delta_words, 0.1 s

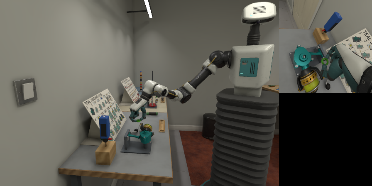R -17 365 889, 0 100 0, -88 0 -48, 12, tips 18 28 107, 18 65 108, 6 45 63, -10 43 56, -22 42 51. Base. Camera 1300, 0 21 98, 100 2 0

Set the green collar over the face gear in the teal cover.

R right 9 down 3 near 12 cw 2 close 12t501505498i501493497m500500500r500500500l500500500
